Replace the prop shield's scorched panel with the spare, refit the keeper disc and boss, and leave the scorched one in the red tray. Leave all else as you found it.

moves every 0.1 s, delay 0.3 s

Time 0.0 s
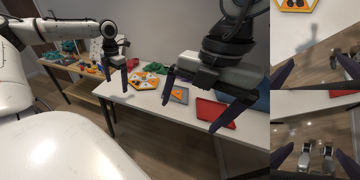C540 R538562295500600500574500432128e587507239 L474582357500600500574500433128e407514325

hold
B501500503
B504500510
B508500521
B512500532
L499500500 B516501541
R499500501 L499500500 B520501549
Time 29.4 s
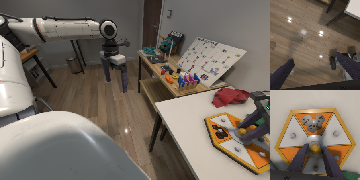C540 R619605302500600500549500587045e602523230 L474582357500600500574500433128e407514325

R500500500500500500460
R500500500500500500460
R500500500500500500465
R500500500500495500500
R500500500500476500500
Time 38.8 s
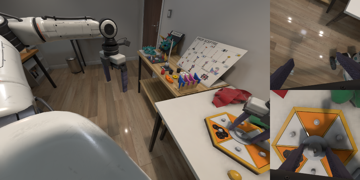C540 R619608302500600500566500425066e604532229 L474581357500600500574500433128e407514325

R500500500500500500460
R500498500
R500490500
R500479500
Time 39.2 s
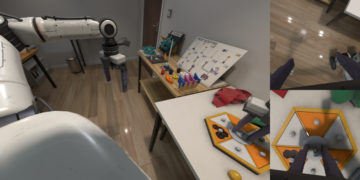C540 R619608302500600500566500425040e604532229 L474581357500600500574500433128e407514325

R500471500
R496470501
R481478505
R465488509
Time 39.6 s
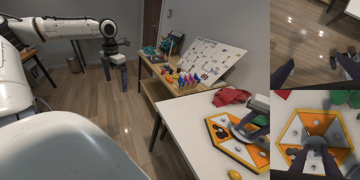C540 R619602302500600500566500425040e604530228 L474581357500600500574500433128e407514325

R457495511
R455499511
R454500512500500500500
R454501512
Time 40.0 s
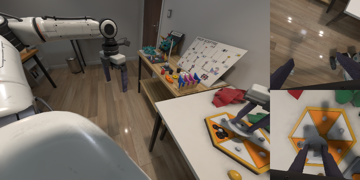C540 R606594305500600500566500425040e602524230 L474581357500600500574500433128e407514325

R454504512
R456507512
R463514510
R473521507
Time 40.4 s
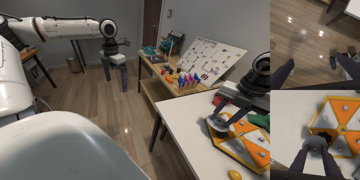C540 R586594310501600500566499425040e597523236 L474581357500600500574500433128e407514325

R486529503
R496532501
R500528500
R500520500
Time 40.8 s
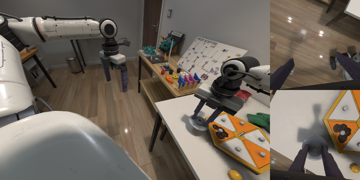C540 R574601314500600500566499425040e593525241 L474581357500600500574500433128e407514325

R500512500
R500507500
hold
hold
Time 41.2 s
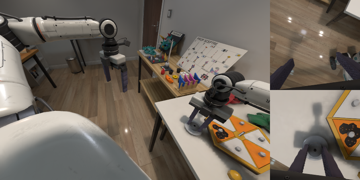C540 R573613314500600500566500425040e592532242 L474581357500600500574500433128e407514325

R501500500500500500518
hold
hold
hold
hold
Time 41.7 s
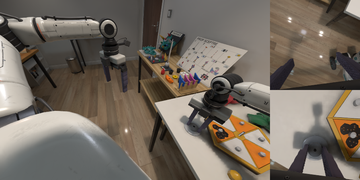C540 R573614314500600500566500425044e593533242 L474581357500600500574500433128e407514325

R500490500
R500474500500500500480
R504465498
R512466496e504480493
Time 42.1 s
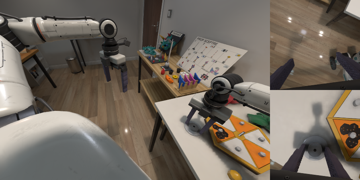C540 R573612314500600500566500425058e593532242 L474581357500600500574500433128e406514325

R524475494
R535485491
R540495489
R542500489
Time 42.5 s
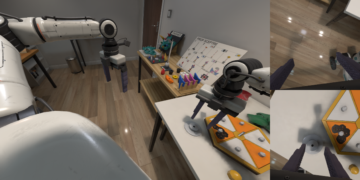C540 R579598312500600500566500425038e595525239 L474581357500600500574500433128e407514325

R535506491
R524510493
R513509496
R505504499
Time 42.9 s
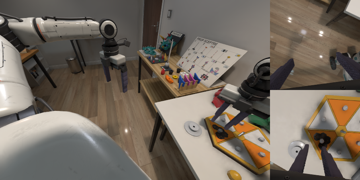C540 R596598308500600500566500425038e601526233 L474581357500600500574500433128e406514325

hold
hold
R500502500
R500511500
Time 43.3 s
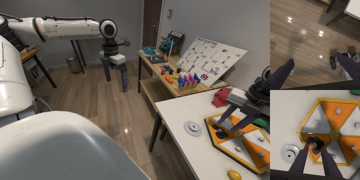C540 R600600307500600500566500425038e602527232 L474581357500600500574500433128e406514325

R499520500
R499520500
R500515501
R500510500
R500505500
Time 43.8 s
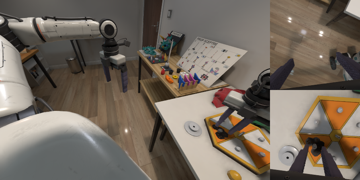C540 R600605306500600500566500425038e602529232 L474581357500600500574500433128e406514325

R500502500
R500501500
hold
hold
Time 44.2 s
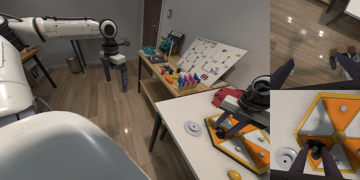C540 R600610307500600500566500425038e602532232 L474581357500600500574500433128e406514325

R500500500500500500462
hold
hold
hold
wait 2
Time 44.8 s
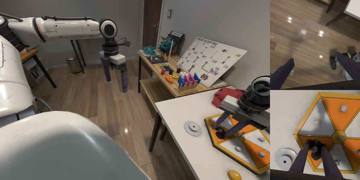C540 R600610307500600500566500425026e602532232 L474581357500600500574500433128e406514325

R500499500
R500492500
R500484500
R500476500
R500471498
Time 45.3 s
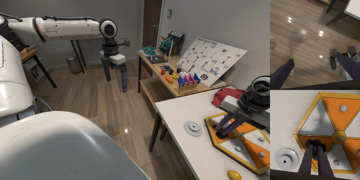C540 R600610307500600500566500425014e602532232 L474581357500600500574500433128e406514325

R501469487500501500500
R503470473499503500500e513480475
R505477461499504501500e518481463
R506487453499504501500
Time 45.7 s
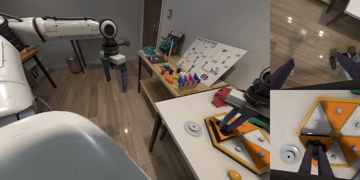C540 R600600306500600500566500425014e602527231 L474581357500600500574500433128e407514325

R506494449499504500500
R506498447499504500500
R505500447499504501500
R506500448499504501500
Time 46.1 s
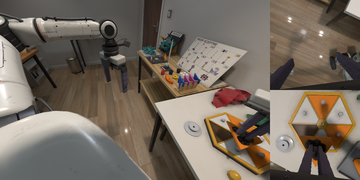C540 R602590290500600500562500421014e610520216 L474582357500600500574500433128e407514325

R506501448499504500500
R506501448499504500500
R506500447499504501500e498505448
R506500447499504501500
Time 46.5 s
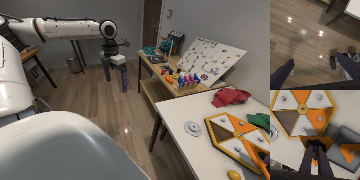C540 R604590264500600501556500417014e616521187 L474582357500600500574500433128e406514325

R506500448499504500500
R507500448499504500500
R507500448499504500500
R506500448499504500500
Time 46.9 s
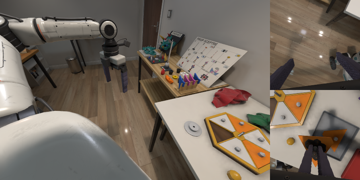C540 R607590241500600501551501414014e614525163 L474582357500600500574500433128e406514325

R506501448499504500500
R507501448499504500500
R507500448499504500500
R506500448499504500500
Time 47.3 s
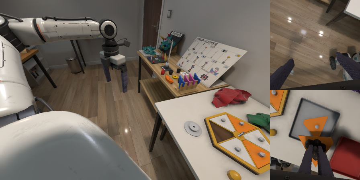C540 R609589221500600501546501411014e607532146 L474582357500600500574500433128e406514325

R506503448499504500500
R506506450499503500500
R505510462498503500500e470508480
R504513476e479497486
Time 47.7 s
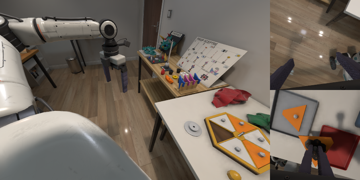C540 R612590198500600501541501409014e593543127 L474582357500600500574500433128e406514325

R502509488499501500500
R501503496
hold
hold
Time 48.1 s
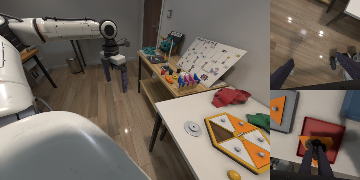C540 R613595181500600500537500407014e578548117 L474582357500600500574500433128e406514325

R507514495e495492496
R513529491
R509532493
R503527498
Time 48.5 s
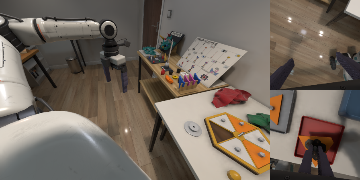C540 R614595180500600500536500407014e578548117 L474582357500600500574500433128e406514325

R500521500
R500516500
R500511500
R500506500
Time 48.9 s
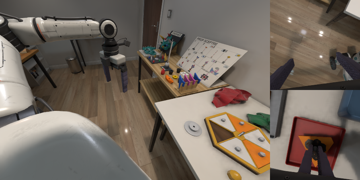C540 R617608178500600500536500407014e575544116 L474581357500600500574500433128e406514325

hold
hold
R500500500
hold
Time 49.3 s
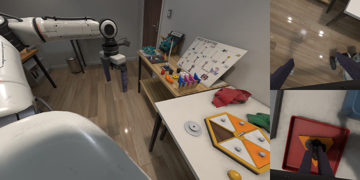C540 R617612178500600500536500407014e575544116 L474581357500600500574500433128e407514325

R500500500500500500524
hold
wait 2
R500497500
R500485500
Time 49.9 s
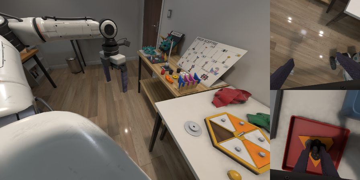C540 R617612178500600500536500407038e575544116 L474581357500600500574500433128e407514325

R500471501e503505503
R501462509500496500500
R502461520500492500500
R503469534499490500500
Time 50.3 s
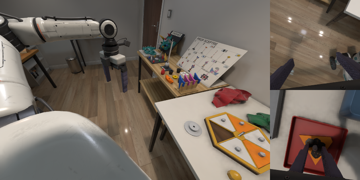C540 R617606178500600500536500407038e575545116 L474582357500600500574500433128e407514325

R505479546500490500500
R506489552500490501500
R505495553500490501500
R505500554500489500500
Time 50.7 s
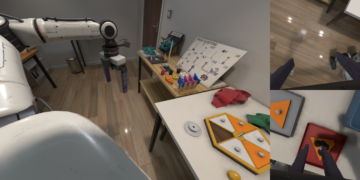C540 R619592192501600500549500413038e589541125 L474582357500600500574500433128e406514325

R505504554501489499500
R505511552501490500500
R505518547501490500500
R504523533501492500500
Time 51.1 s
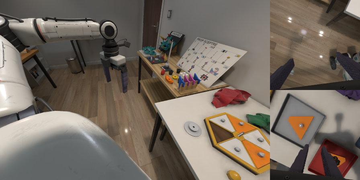C540 R621592216500600499563499422038e606535144 L474582357500600500574500433128e406514325

R502522517501494499500
R501513506
hold
R500501499
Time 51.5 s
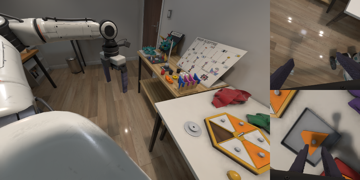C540 R622601231500600499572500430038e613535157 L474582357500600500574500433128e406514325

hold
hold
hold
R500513501
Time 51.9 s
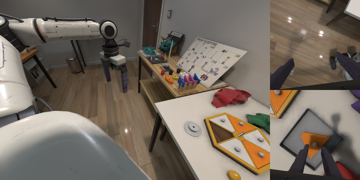C540 R623602231500600500572500431038e613536157 L474582357500600500574500433128e406514325

R500525501
R500524500
R500517500
R500511500500500500500
R500506500
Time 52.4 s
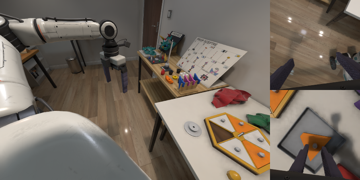C540 R623609231500600500572500431038e613538157 L474582357500600500574500433128e406514325

R500503500
R500501500
hold
hold
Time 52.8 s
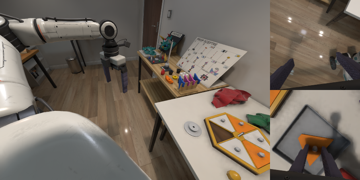C540 R623613231500600500572500431038e613539157 L474582357500600500574500433128e406514325

R500500500500500500462
hold
hold
hold
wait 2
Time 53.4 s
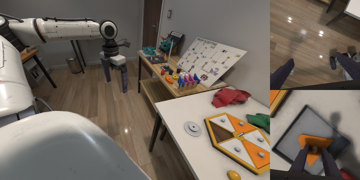C540 R623613231500600500572500431034e613539157 L474582357500600500574500433128e406514325

R500495500
R500487500
R500479500e500492499 Le500500499
R500474500e500491501
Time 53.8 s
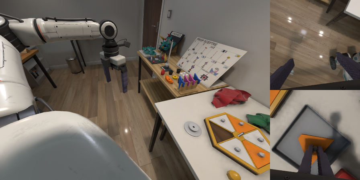C540 R623613231500600500572500431015e613538157 L474582357500600500574500433128e406514325

R498469507500507500500e502492507
R495467517500521500500e505488516
R491470530500531500500
R487479541500535500500
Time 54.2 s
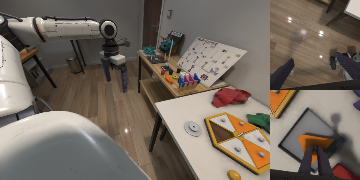C540 R622603232500600500571500430015e613536157 L474582357500600500574500433128e407513325

R485488547500536501500
R484493550500536500500
R484496551500536500500
R484499551501537500500
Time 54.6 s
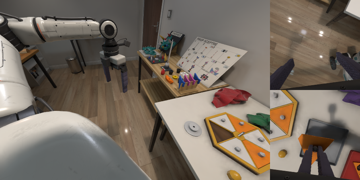C540 R618591246500600499531499405015e616530169 L474581357500600500574500433128e407513325

R484500551501537499500e494493547
R484500551501536499500e490492548
R484501551501536500500
R484503550501537500500
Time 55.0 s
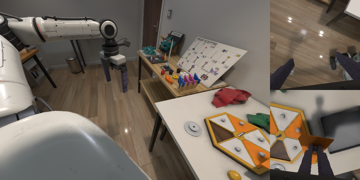C540 R610590272500600499469499405015e616526198 L474581357500600500574500433128e407513325

R484506549501537499500
R485511549501536499500
R488517540501532499500
R493520525501525499500
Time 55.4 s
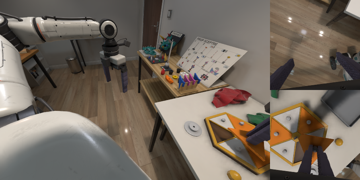C540 R603591292499600499428499431015e611525215 L474581357500600500574500433128e407513325

R498517512501516500500
R500508504
hold
hold
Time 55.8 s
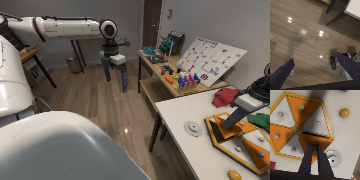C540 R599598307500600499405500470015e602529232 L474581357500600500574500433128e407513325

hold
R501510499501500503500
R502520499502500507500
R502520500502500506500
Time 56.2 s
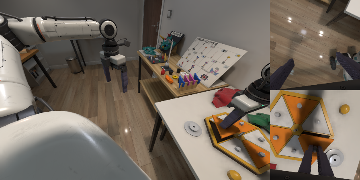C540 R599599307500600500404500470015e602529232 L474581357500600500574500433128e407513325

R501514500501500503500
R500509500
R500506500
R502503500
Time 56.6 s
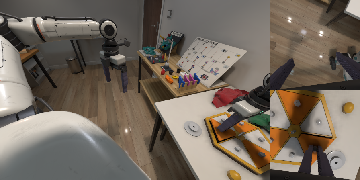C540 R599607307492600502405493470015e603535230 L474581357500600500574500433128e406513325

R503501499
R503501499
R502501499500500499500
R502502499499500496500
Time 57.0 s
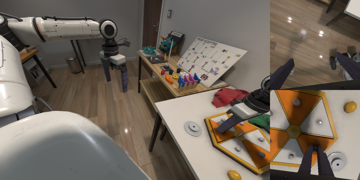C540 R600608307492600502405493470015e603536230 L474581357500600500574500433128e407513325

R502504500498500495500
R500505500499500495500
R499504500499500496500
R499502500
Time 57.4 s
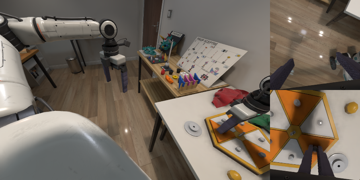C540 R600609307495600501405496470015e603535231 L474581357500600500574500433128e407513325

R500501501500500499500
hold
R500501500500500500500
R500501500500500500520
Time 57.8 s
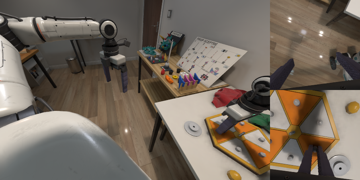C540 R600610307500600500404500470015e602535232 L474581357500600500574500433128e407513325

hold
hold
hold
hold
hold
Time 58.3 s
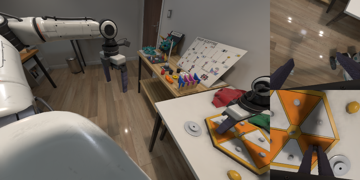C540 R600610307500600500404500470023e602535232 L474581357500600500574500433128e407513325

R500497500
R500484500
R498471501500499500532
R486471503500494500500
R473478507500488500500
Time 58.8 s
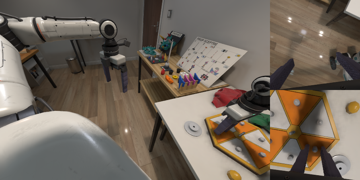C540 R600608307500600500404500470035e602534232 L474581357500600500574500433128e406513324

R464488509500485500500
R459496510499485500500
R458507510499484500500
R462515510500485501500
